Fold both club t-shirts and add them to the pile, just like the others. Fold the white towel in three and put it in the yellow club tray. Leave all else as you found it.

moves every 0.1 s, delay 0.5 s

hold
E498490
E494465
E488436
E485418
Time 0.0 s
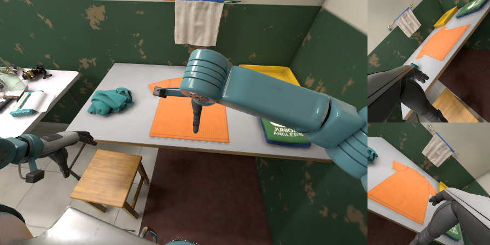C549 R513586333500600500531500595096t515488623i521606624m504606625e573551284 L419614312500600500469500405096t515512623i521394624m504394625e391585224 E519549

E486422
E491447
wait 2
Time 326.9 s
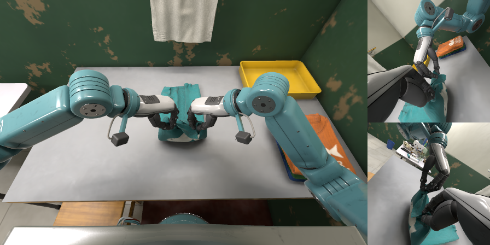C555 R511602318486599501415488551000t517541623i523555625m504554624e587596270 L490597315518598499419514443000t515455622i518447625m504446624e396574279 E500556

R499500528503501501500 L499499530503499500500
R500501528503501500500 L499502530503499500500
R499501528503502500500 L499502530503499500500
R499503528502502501500 L499504530503499500500
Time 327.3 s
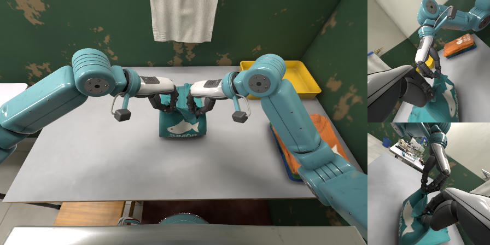C555 R511598330486599504416486552000t517541623i523555625m504554624e583593276 L490593327519598503420517443000t515455622i518447625m504446624e399572283 E500556

R499505527502501501500 L499505529503499500500
R500507526503501501500 L499508529503499500500
R500508526503502501500 L499510528503499500500
R499511525 L499512527503499500500
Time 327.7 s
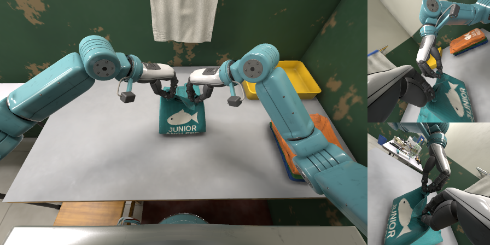C555 R510598342485599507417484553000t517541623i523555625m504554624e580590281 L489593340518598507420519442000t515455622i518447625m504446624e402569287 E500556

R499512525502502500500 L499514527503499500500
R499514524503502500500e495494507 L499516526
R499516522e498492508 L499517525502499500500
R500517522502501501500e495492507 L499518524503499500500
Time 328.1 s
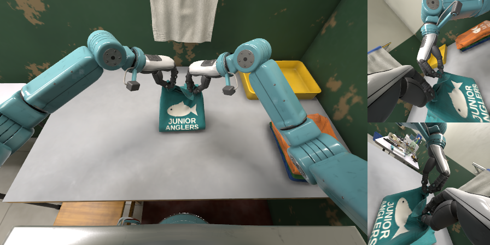C556 R510600354484598510418481554000t517541623i523555625m504554624e576587285 L489595353518598510421521442000t515455622i518447625m504445624e407569290 E500556

R500516522503501501500 L499518523504499500500
R499515519503502501500 L499517520503499500500
R499513517 L499516518502499500500
R500511514502501500500 L500512515502499500500
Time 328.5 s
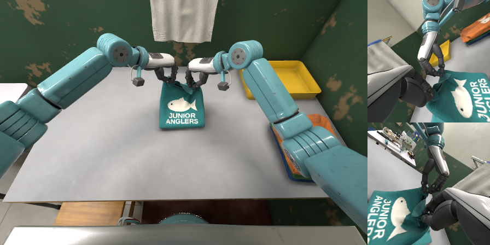C555 R509606366484598514420479556000t517541623i523555625m504554624e573583290 L488602366518597514422523442000t515455622i518447625m504445624e415570294 E500556

R500509510502501500500 L500509511502499500500
R500506506 L500506507
R500504504 L499505504501500501500
L500502502
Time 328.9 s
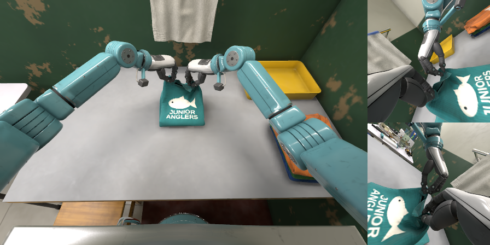C555 R509612374483597517421476556000t517541623i523555625m504554624e570581291 L488609375518597517422525442000t515455622i518448625m504445624e420571295 E500556

hold
hold
R500500500
hold
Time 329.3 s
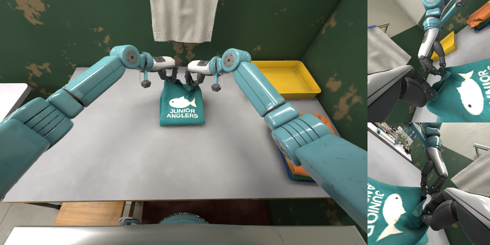C555 R509616379483597519421475557000t517541623i523555625m504554624e566580293 L488613380518596520423526442000t515455622i518448625m504445624e425571296 E500556

hold
hold
hold
hold
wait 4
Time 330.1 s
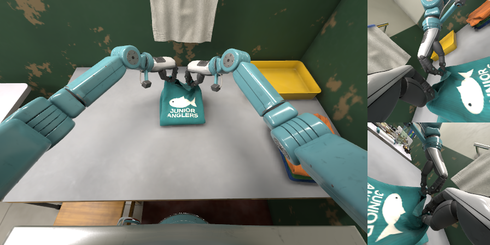C555 R509617379483597519422475557000t517541623i523555625m504554624e566579293 L488614381517596520423526442000t515455622i518448625m504445624e425571296 E500556

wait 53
R500501500 L500501500
R500508500e499510500 L500508501e503514499
R500517500e498522500 L500517501e506529498
R500523501e499529501 L500524500e506537497
R500520501e500528501 L500520501e504536498
R500515500e501525501 L500515500e503530499
R500506500e501514501 Le504519499
L500499500
L500498499
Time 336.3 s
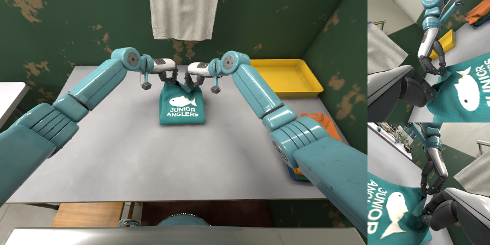C556 R509618377483597519422475557000t517541623i523555625m504554624e565582291 L488615379517596520423526442000t515455622i518448625m504445624e427576293 E500556

hold
hold
R500501500
hold
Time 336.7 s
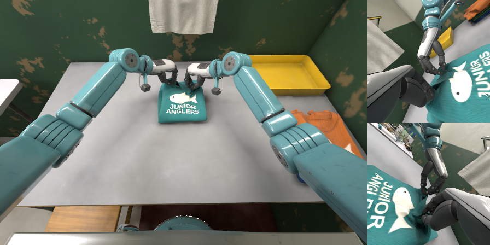C556 R509616375483597519422475557000t517541623i523555625m504554624e566583289 L488613377517596520423526442000t515455622i518448625m504445624e428579291 E500556

hold
hold
hold
hold
hold
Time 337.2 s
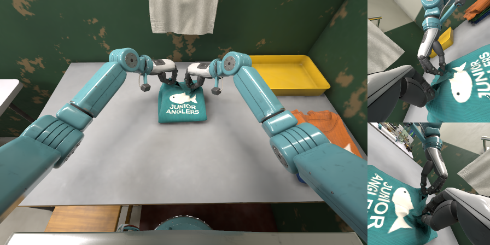C555 R509616375483597519421475557000t517541623i523555625m504554624e566583289 L488613377517596520423526442000t515455622i518448625m504445624e429579291 E500556

R500500501500499500500 L500501502499501500500
R499500503499498500500 L499502504499502500500
R498501505498497499500 L498503505498503501500
R498501506498497499500 L498504506498503502500
R497501505498496499500 L498504507497503502500
R498500505498496498500 L499504507497504501500
R498500506497496498500 L498503507498504501500
R498501506497497499500 L498503506498503502500
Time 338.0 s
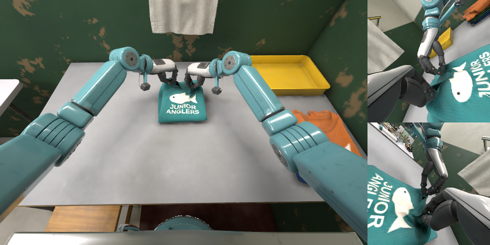C555 R509616376483597518421475556000t517541623i523555625m504554623e565582290 L488614377518597519422525443000t515455622i518448625m504445624e430578292 E500556

R498501505498497499500t501522490 L498503505498503502500
R499501503 L499503504498502501500
R499500502
hold
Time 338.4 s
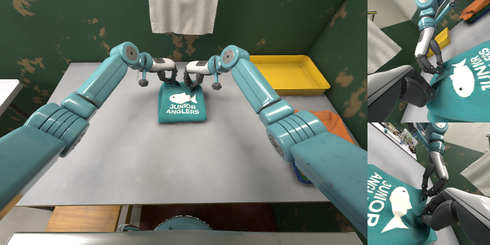C555 R508617378484598514417479552000t517541623i523555625m504554623e562577294 L487616380516598514418522446000t515455622i518448625m504446624e434573296 E500556

R500499500500499500500
hold
R500500500
hold
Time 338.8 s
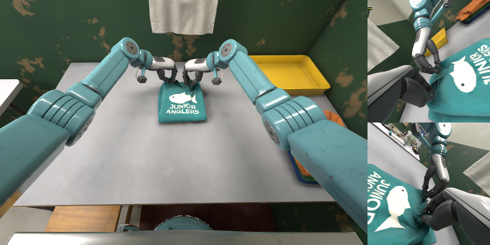C555 R507617380485598510415482549000t517541623i523555625m504553623e558571298 L486617382515598511416518449000t515455622i518448625m504446624e439567299 E500556

L500500500
hold
hold
hold
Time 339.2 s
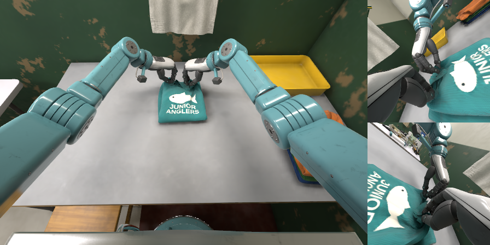C555 R507617380485598510414482548000t517541623i523555625m504553623e557570298 L486617382515598510416518449000t515455622i518448625m504446624e439567299 E500556

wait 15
Rt501520491i497485494m500496498 Lt503483492i502515493m500507497
Rt500508496i498495497m500503500 Lt502496498i502505497m500499499
Rt499490501i499509500m500513502 Lt501514502i501490500m500488501
Rt499481502i500516501m500517502 Lt501522503i500484501m500488500
Rt499479502i499517501m500516501 Lt500525503i500487501m500485501
Rt499481501i500510500m500508500 Lt500514501i501488500
Rt499487500i500503500 Li500493500m500495500
Lm500499500
hold
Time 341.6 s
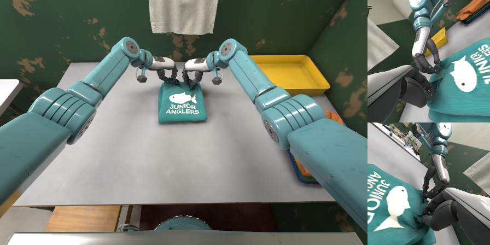C555 R507617380485598510414482548006t516539622i521559624m504561625e557570298 L486617382515598510416518449003t515460622i520444624m504440625e439567299 E500556

Rt500499500
Rt500501500
Rt501503500
Rt501504500
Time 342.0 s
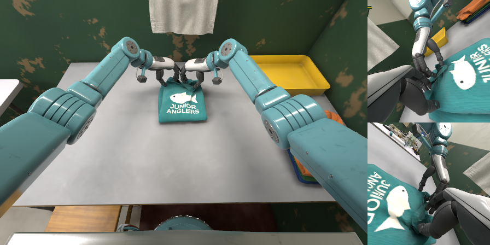C555 R507617380485598510414482548039t515519624i521572625m504572625e557570298 L486617382515598510416518449034t515478624i521430625m504428625e439567299 E500556

Rt501505500
Rt500504500
Rt500504501
hold
R501500500t500502500
L499499500
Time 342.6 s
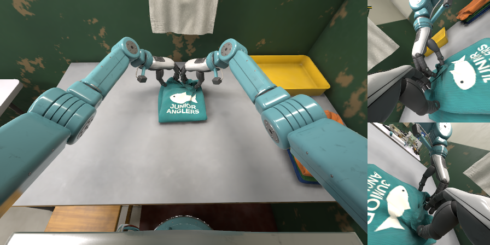C555 R507617380485598510414482548040t515517624i521572626m504572625e557570298 L486617382515598510416518449035t515478624i521428625m504429625e439567299 E500556

R501499500
R501499500 L498499500
R502499500
R503499500 L498499500
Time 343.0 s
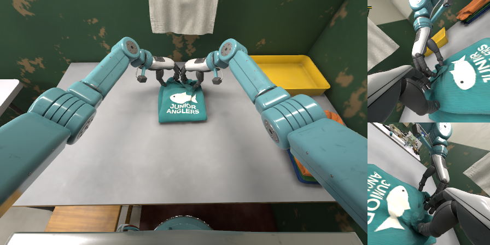C555 R507617380485598510414482548035t515522625i521572626m504572625e557570298 L486617382515598510416518449035t515478624i521428625m504429625e439567299 E500556

R503499500t499499500 L498499500
R503499500 L498498500
R503498500 L498498500500501500500
R503498500 L498498499
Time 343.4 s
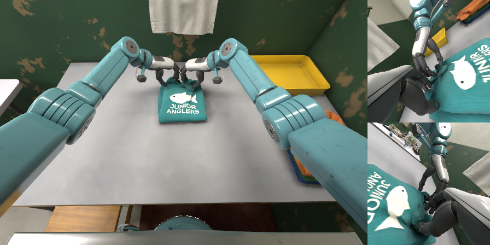C555 R507617380485598510414482548034t516523624i521572626m504572625e558570298 L486616382515598510416518449035t515478624i521428625m504429625e439567299 E500556

R502497498499500499500 L499497499499501501500
R501496494498499498500 L499496497499501502500
R501494490498498497500 L500493494498502503500
R502494487498497496500 L499493491497503504500
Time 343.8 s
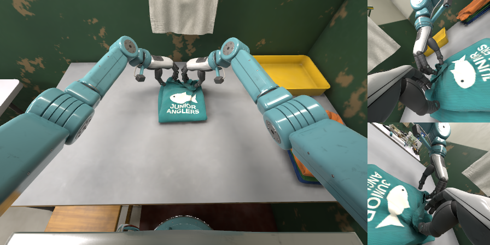C555 R509616380485598510414482548034t515523624i521572626m504572625e559570298 L485616382515598510416518449035t515478624i521428625m504429625e438567299 E500556

R502495483497497495500 L499495489497504505500
R500498480496497495500 L499498486496503505500
R499502478496498496500 L500502483496502504500
R499506479496499497500 L500506484497501503500
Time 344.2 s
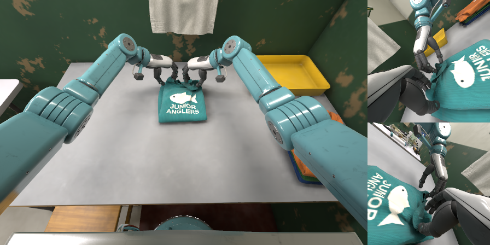C556 R510615378486599509414484548034t515523624i521572626m504572625e560571298 L484615381514599509415517450035t515478624i521428625m504429625e437567299 E500556

R499510485497500498500 L501510489497500502500
R499512494498500498500 L501512495498500502500
R499512501500501498500 L501510501500499502500
R498508507502501498500 L500507506502499502500
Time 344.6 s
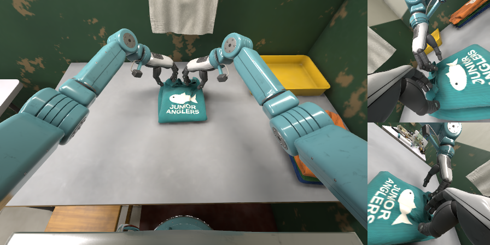C555 R510613371493600504411491545035t515523624i521572626m504572625e564574296 L484613376507600504412508454035t515478624i521428625m504429625e435567299 E500556

R499504513503501498500 L500503509503499502500
R500500519504502499500 L500500513504498501500
R500500523504502500500 L500500516504498501500
R500500525504502500500 L500501517504498501500
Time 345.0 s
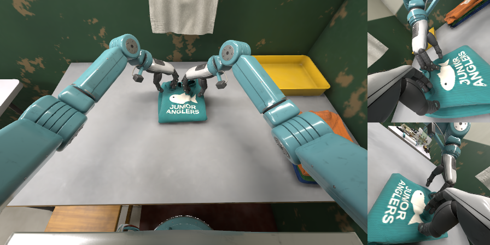C555 R510617365497600500411497545035t515522624i521572626m504572625e565578293 L484616371503600500411503454035t515478624i521428625m504429625e433571297 E500556

R500500524505503499500 L501500517505497500500
R501500522506504499500 L500500516506496500500
R501499521507505500500 L499499515507495500500
R500499520508505501500 L500499515508495499500
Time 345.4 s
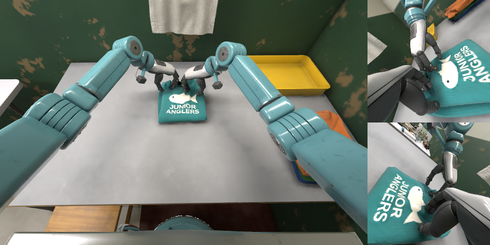C555 R510619370499600504411497546035t515522624i521572626m504572625e562576295 L484618375501600504412503452035t515478624i521428625m504429625e436569298 E500556

R501499520509506501500 L500500515508494499500
R500499519509506501500e497492503 L500500514508494499500
R500499517508505501500e496490504 L500499513508495499500
R502499514506505501500e494491503 L500498511507496499500
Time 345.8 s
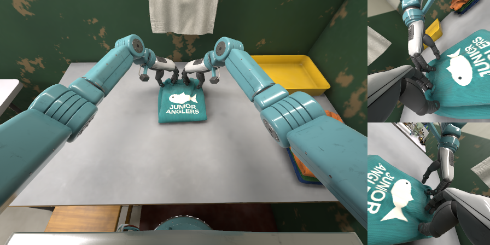C555 R510619380500599511413495550035t515522624i521572626m504572625e556568299 L483618383500599511414506449035t515478624i521428625m504429625e440565300 E500556

R500499510504503501500e494493502 L500499508504497499500
R500500506503502500500e496495502 L499500505502498500500
Re498498501 L500500502501499500500
hold
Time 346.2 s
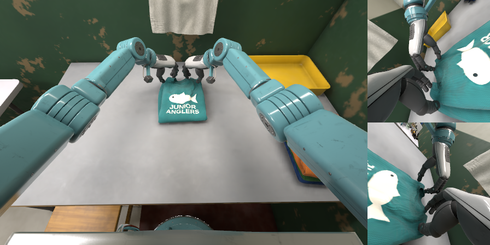C556 R510618389500597523418487556035t515522624i521572626m504572625e553564300 L483618389500597522419513443035t515478624i521428625m504429625e441566300 E500556

hold
hold
R501495499500501501500t500499500 L499496498500499500500
R501489495499502501500t500498500i500502500m500501500 L499491495t500501500i500498500m500498500
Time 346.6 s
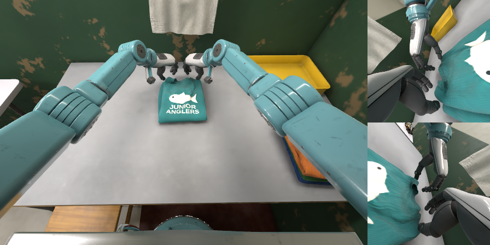C556 R510618394500596529421482559035t515522624i521572626m504572625e551561301 L483617393500596529422518440035t515478624i521428625m504429625e442566299 E500556

R502483489498504502500 L499484489499498499500
R502478483498506502500t500497500i500503500m500503500 L500479483498496499500t500503500i500497500m500497500
R503479479497508503500 L499481479497495499500
R502484477497510503500t501497500i500502500 L499485477497495498500t500503500i500498500m500497500
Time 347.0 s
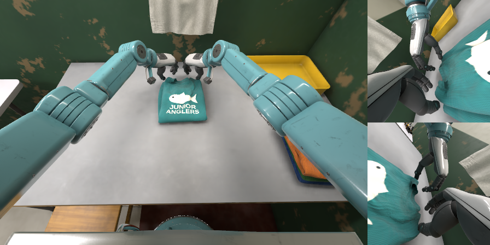C556 R510618394500596529421482559035t515522624i521572626m504572625e551561301 L483617393500596529422518440035t515478624i521428625m504429625e442566299 E500556

R502489475496511503500m500502500 L499490475496494498500
R502491474496512503500t500498500i500502500m500502500 L499492474496493499500t500503500i500498500m500497500
R503492473496513503500t500498500i500502500m500502500 L500493473496494499500i500498500e484509491
R502494473496514503500t500498500i500502500m500502500 L500494473496494498500t500503500i500497500m500498500
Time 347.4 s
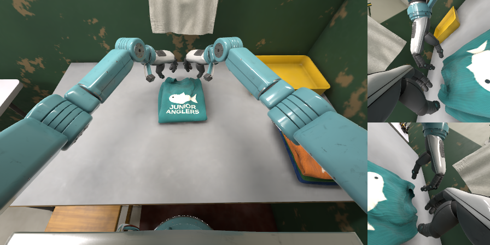C556 R511611390500596528425482564038t515521624i521574626m504573625e562568299 L483611389499596528424518437038t515479624i521426625m504427625e434571297 E500556

R502495472495513503500t500497500i500502500m500503500 L500496472495493498500m500498500
R502496472495513503500i500502500 L500496471495493499500t500503500i500497500m500498500
R502498471496513502500t500497500i500503500m500502500 L500497470496494499500m500498500
R501500471496513502500 L500499470496494499500
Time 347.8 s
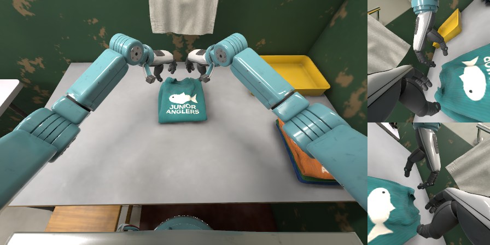C555 R512606379500597523437482576043t515518624i521576626m504576625e572575295 L483606378499597523431516430043t515482624i521424625m504424625e427576292 E500556

R501502470495513502500m500501500 L500503468496493499500
R500506468495513501500 L501506466495494499500
R500510468495513501500 L501510465495494499500
R499514471495513501500 L501514468495494500500
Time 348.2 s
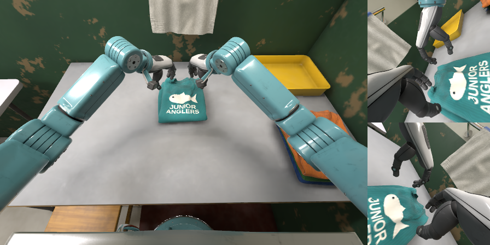C555 R513603367499599517455485588049t515515624i521578626m504579625e576580290 L483604366499598517439513422049t515485624i521421625m504421625e421580288 E500556

R499518477496510501500 L501518476496495500500
R499520484498506500500 L500520484
R500518491 L500518491499499500500
R500513496 L500514496
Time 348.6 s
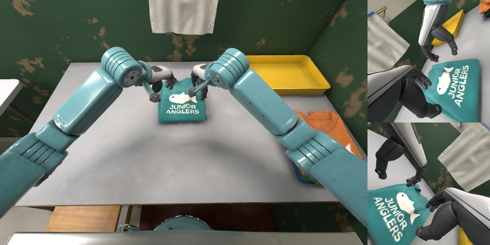C555 R514604353499599511473489596052t515513624i521580626m504580625e576586285 L483604351500599512447510416052t515487624i521420625m504420625e418586282 E500556

R500508499499500500500 L500508499
R500503500
hold
hold
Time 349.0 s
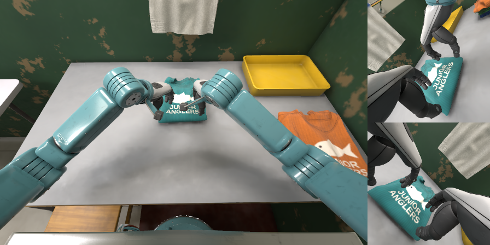C555 R514611343499600506488494599052t515513624i521580626m504580625e574592279 L483612340500600507453506412052t515487624i521420625m504420625e417591276 E500556

R500501500e502497501
Re502495499 L500501500e499495499
Re501492496 Le500492496
Re501489494 Le501489494
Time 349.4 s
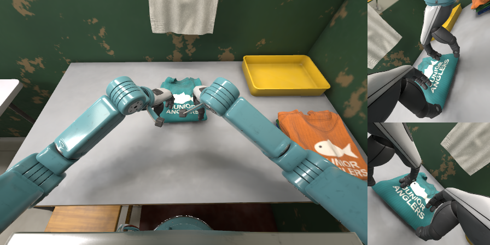C555 R514615342499600505489495599052t515513624i521580626m504580625e575594277 L483615339500600506453506412052t515487624i521420625m504420625e416592274 E500556

Re501486492 Le501487493
Re500485491 Le502485492
Re499484490 Le502484491
Re499483491 Le503483491
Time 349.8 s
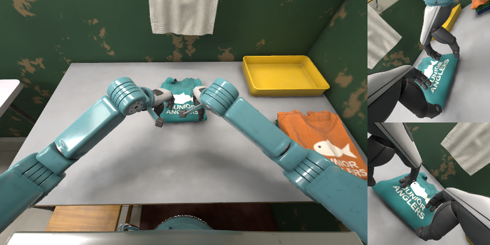C556 R514616342499600505489495599052t515513624i521580626m504580625e575594278 L483617340500600506453506412052t515487624i521420625m504420625e416593274 E500556

Re499483492 Le503483492
R500500500e499484493 L500500500e503485493
Re499487494 Le503487495
Re499490495 L501499500e502490496
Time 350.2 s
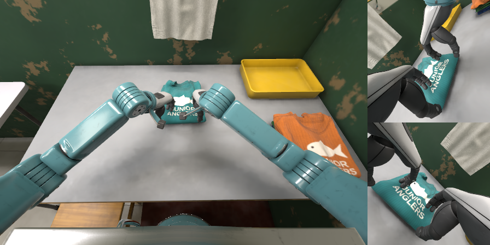C556 R514623345499600505489495599052t515513624i521580626m504580625e575595277 L483624343500600506453505412052t515487624i521420625m504420625e417594274 E500556

R500499500 L500499500e501493498
R500499500
hold
hold
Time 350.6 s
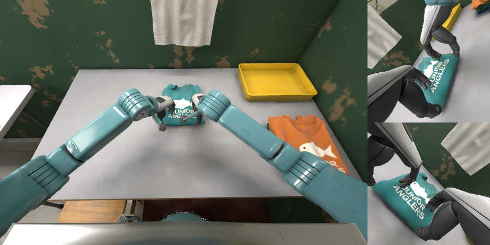C555 R514631348499600505489495599052t515513624i521580626m504580625e575596277 L483632346500600506453505412052t515487624i521420625m504420625e418595273 E500556

hold
R500503500 L500503500
R500512500 L501510500
R499519500 L502513499
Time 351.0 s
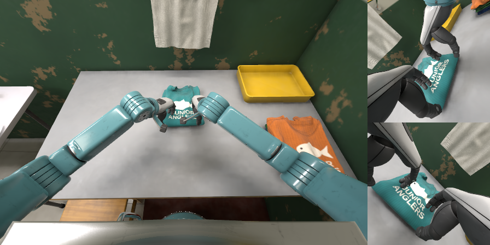C555 R514634349499600505489495599052t515513624i521580626m504580625e574595277 L483634346500600506453506412052t515487624i521420625m504420625e418595273 E500556

R499520500 L503513499
R500517500 L502513500
R500510500 L501508500
R500505500 L500504500
L500502500
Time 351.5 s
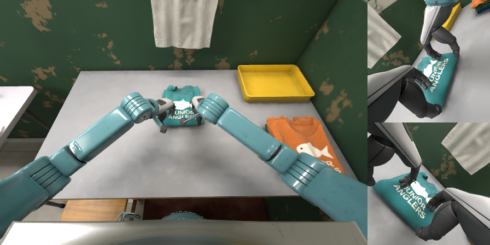C555 R514636349499600505488495599052t515513624i521580626m504580625e574596276 L483636346500600506453505412052t515487624i521420625m504420625e419595273 E500556

hold
L500501501
L500502501
Ri500501500
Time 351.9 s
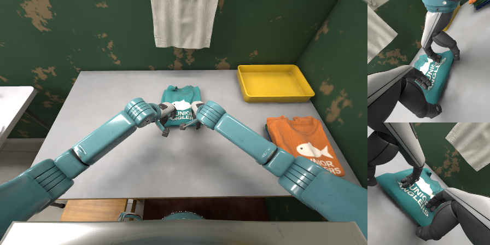C555 R513642350499600506488494599052t515513624i521580626m504580625e573597275 L484641346500600506453505412052t515487624i521420625m504420625e420596272 E500556

hold
L500502500
Rt500502500i500499500 Lt500498500i500501500
R501504500t500506500i500496500m500498500 L500502501t500494500i500504500m500502500
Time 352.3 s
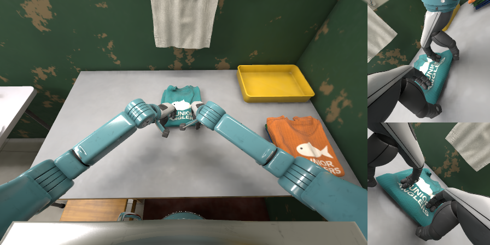C555 R513643350499600506489493599052t515513624i521580625m504580625e573597275 L484642346500600507453506412052t515487624i521420625m504420625e420597272 E500556

R501504501t500504500m500496500 L500502502t500496500m500504500
R501503501t500507500i500495500m500498500 Lt500493500i500504500m500502500
R501503501t501516497i500489498m500494499 L500501501t500500501i500501500m500501500
Rt502526493i500482496m500491498 L500502501t500498500i500502500m500501500
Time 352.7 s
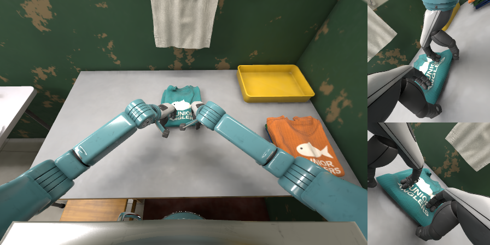C555 R513643350499600507489493599052t515513624i521580625m504580625e573597275 L484642346500600507453506412052t515487624i521420625m504420625e420597272 E500556

R501503500t502525493i499482496m500490498 L501503502t501489498i500509499m500505499
R500503501t501515496m500492499 Lt502477494i500516497m500509498
Rt500506499i500493499m500494500 L500502501t502474493i499518496m501510498
R501502501t500501501i500495500 Lt502480494i499515497m501509499
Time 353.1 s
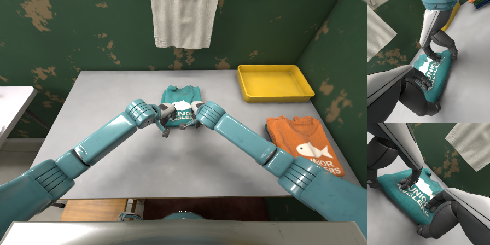C555 R513643350499600507488493599043t515519624i521577625m504578625e573597275 L484642347500600507453506412043t515481624i521423625m504423625e420597272 E500556

R501503501m500496500 L500502501t501488496i500511497m500508499
R501503501t500500501i500497500m500497501 Lt500493498i500509498
R501503501t500502500i500497500m500497501 L500503501t500492498i500510498m500505500
R501503501t500501500 L500503501t500493498
